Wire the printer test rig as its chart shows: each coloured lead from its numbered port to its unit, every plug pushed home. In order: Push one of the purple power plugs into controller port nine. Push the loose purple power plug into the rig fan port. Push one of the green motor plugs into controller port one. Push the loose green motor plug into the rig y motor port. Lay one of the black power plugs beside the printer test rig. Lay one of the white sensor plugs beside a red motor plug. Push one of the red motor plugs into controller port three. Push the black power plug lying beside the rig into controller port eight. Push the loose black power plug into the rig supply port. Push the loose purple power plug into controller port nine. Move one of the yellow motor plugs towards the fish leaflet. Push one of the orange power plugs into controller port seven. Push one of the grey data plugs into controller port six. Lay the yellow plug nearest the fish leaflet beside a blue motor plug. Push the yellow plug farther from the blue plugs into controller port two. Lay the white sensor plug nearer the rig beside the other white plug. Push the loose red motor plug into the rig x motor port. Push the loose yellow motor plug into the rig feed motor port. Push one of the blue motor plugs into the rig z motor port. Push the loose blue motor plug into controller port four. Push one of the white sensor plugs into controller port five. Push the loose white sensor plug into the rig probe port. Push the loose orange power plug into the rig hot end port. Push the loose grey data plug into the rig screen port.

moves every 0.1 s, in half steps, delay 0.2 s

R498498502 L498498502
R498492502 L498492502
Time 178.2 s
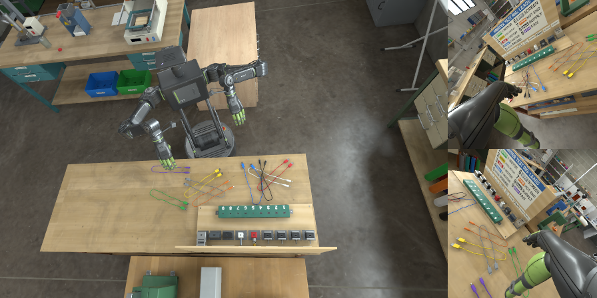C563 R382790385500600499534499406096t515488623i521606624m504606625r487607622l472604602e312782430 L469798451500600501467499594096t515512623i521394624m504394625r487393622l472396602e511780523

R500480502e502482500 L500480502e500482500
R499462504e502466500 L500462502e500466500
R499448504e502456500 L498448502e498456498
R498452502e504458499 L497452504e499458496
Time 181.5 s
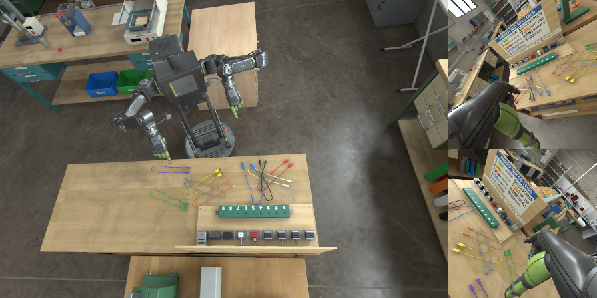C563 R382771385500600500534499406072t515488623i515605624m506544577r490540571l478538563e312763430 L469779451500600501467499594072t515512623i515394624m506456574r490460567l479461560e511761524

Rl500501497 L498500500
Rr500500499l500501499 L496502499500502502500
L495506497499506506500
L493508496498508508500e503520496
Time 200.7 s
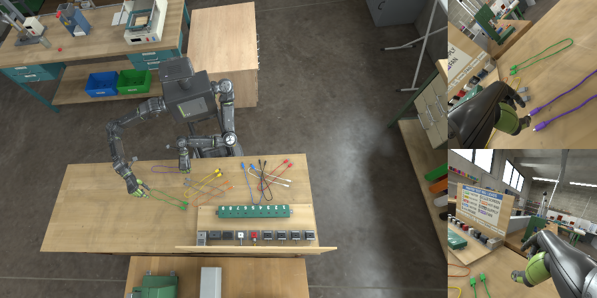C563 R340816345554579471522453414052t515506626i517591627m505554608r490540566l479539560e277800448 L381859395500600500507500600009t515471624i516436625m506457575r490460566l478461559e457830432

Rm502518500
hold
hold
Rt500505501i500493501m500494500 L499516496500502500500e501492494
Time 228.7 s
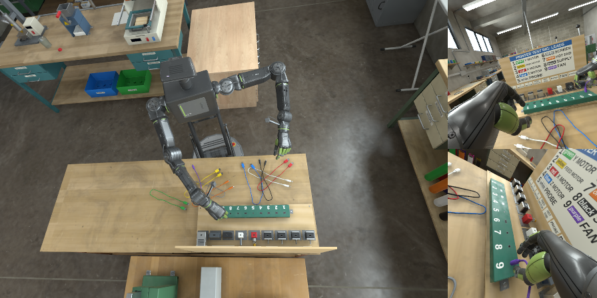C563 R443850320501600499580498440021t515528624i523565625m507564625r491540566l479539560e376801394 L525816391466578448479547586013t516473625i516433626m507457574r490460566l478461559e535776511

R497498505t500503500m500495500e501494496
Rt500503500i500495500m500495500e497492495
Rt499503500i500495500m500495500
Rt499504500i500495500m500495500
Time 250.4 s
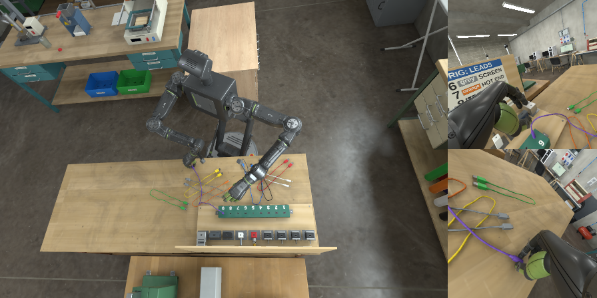C563 R388868403499600499410499457000t515537624i516557626m507543571r490540563l479539557e346797446 L455816337439578488545547576024t515473624i523433625m506434625r490460566l479461560e546777415

R501494504m500500497r500500497l500500498
R501486504m500500497r500500497l500500498
R499476504
R499466504m500500497r500501498l500501498e496480497
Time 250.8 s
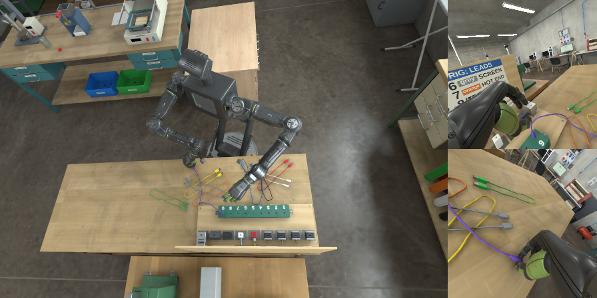C563 R388867403500600500410500457000t515537624i516557626m507544567r490540559l479540554e345797446 L455816337439578488545547576024t515473624i523433625m506434625r490460566l479461560e546777415

R498460502e497472495
R500470502
Rm500501498r499501499l500501499
hold
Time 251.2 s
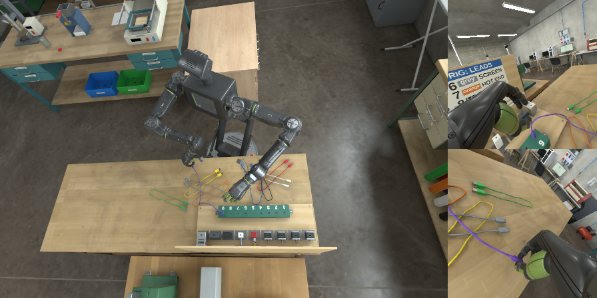C563 R388860403500600500410500457000t515537624i516557626m507544565r491541557l479541552e344792446 L455816337439578488545547576024t515473624i523433625m506434625r490460566l479461560e546777415

hold
R500486502496500499500r500501499 L488502508503498496500
R500474502490502498500 L479504512504496493500
R500470500488502500500 L474506515504494491500
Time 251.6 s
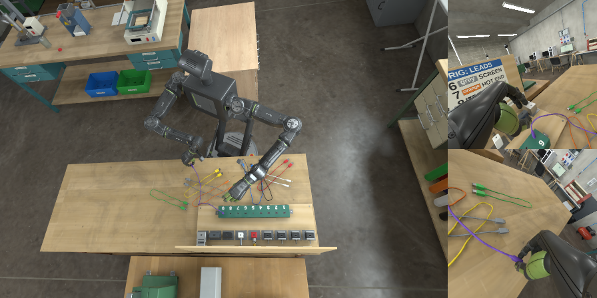C563 R388859403500600499410500457000t515537624i516557626m507545563r490542557l478541551e344792446 L454816337440579488545546576024t515473624i523433625m506434625r490460566l479461560e546777415

R505474495484502499500 L470506516504492489500
R514480482476502499500 L466508515508488483500
R522488472470504498500 L465508513510484480500
R528494465468504497500 L463508513511480476500
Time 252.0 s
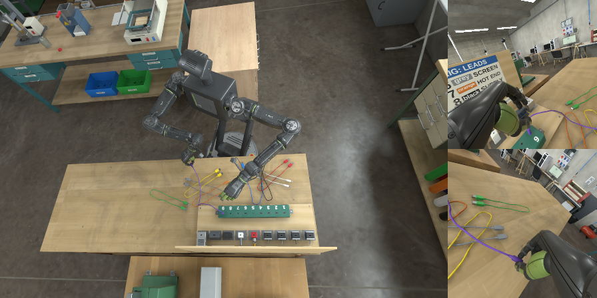C563 R390854401501599486409495458000t515537624i516557626m507545563r490542556l478542551e344791446 L448819340448585489545538581024t515473624i523433625m506434625r490460566l479461560e544780411

R531496459464502499500e532508484 L460510516514480474500
R531496459462502498500e536516485 L458512518516480473500
R531496459460500498500e530540494 L458512518516482471500
R531498459460500498500e528560502 L455514519516484471500
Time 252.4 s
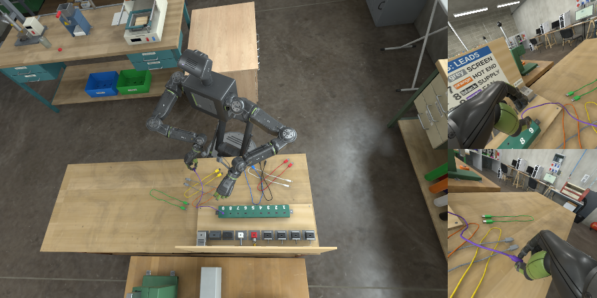C563 R396853392502593464409487462000t515537624i516557626m507545563r490542556l478542551e348792444 L442821342464593491539524589024t515473624i523433625m506434625r490460566l479461560e539786405

R531498457461500500500e532564505 L455514519518484471500
R531498457461498500500e533562507 L456514517518484471500
R531498457461496500500e532560511 L458516518520486472500
R529496461465496501500e532552511 L458514518520488472500
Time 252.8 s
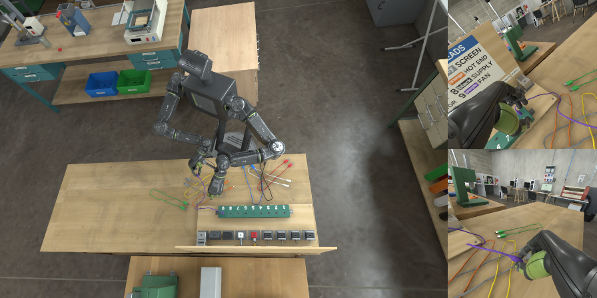C563 R402852381502580440408477467000t515537624i516557626m507545563r490542556l478542551e354803443 L433825346484599500531505595024t515473624i523433625m506434625r490460566l479461560e523795392

R525496466473498503500e533540509 L458514518522488472500
R516498481485498501500e522524504 L456516517522488472500
Rt503514495r500501500 L456516515524490472500
R499498504498500500500 L456516515526492475500e410488481
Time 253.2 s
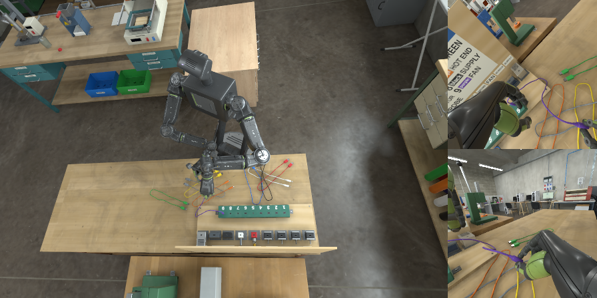C563 R409851372503564423409470471000t515537624i516557626m507545563r490542556l478542551e362814445 L424829350507598518519481596024t515473624i523433625m506434625r490460566l479461560e497798382

L456516515526492475500e415476486
L458516516526494475500e416472491
R500498502 L458516516527496477500e417474497
L461520519529496479500e420476502
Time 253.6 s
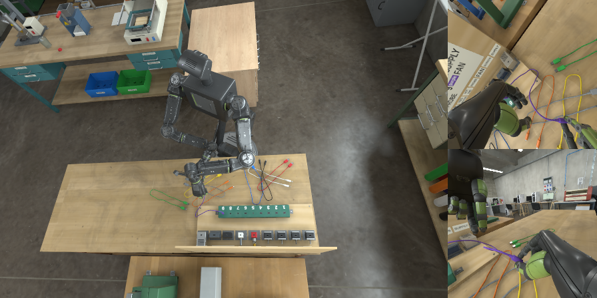C563 R409851372503564423409469471000t516537624i516557626m507545563r490543556l478542551e362815445 L416833353522591535510462592024t515473624i523433625m506434625r490460566l479461560e483795379

L467524522529496479500e423478506
L479530524528498481500e433486509
L488532528528498483500e445494511
L496528528519498490500e470500508
